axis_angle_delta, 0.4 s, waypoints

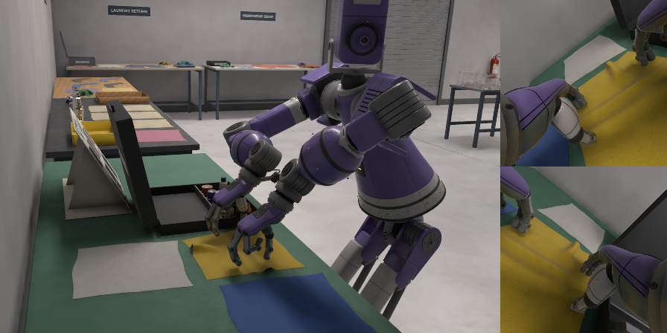R 472 61 29, 0 0 -100, 100 1 0, 60, tips 15 7 126, 23 82 126, 6 83 125, -10 40 66. L 468 236 28, -1 0 -100, -100 -1 1, 58, tips 15 -10 124, 24 -82 125, 6 -83 125, -10 -40 66. Base. Camera 854 1246 556, -33 -90 -27, -94 34 3

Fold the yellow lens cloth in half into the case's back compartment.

right position: -0.1 0.0 -0.5; rotation: 0.61 -0.35 0.72 0.3; gripper: 3.4; thumb: 0.1 2.4 -0.4; index: -0.1 -1.4 -0.2; middle: 0.0 -1.3 -0.3; ring: 0.0 -0.1 -0.2
left position: 0.0 0.0 -0.4; gripper: 5.6; thumb: 0.0 -0.2 0.0; index: 0.0 0.0 0.0; middle: 0.0 0.1 0.0; ring: 0.0 0.0 -0.1
base: 0.0 0.0 0.0
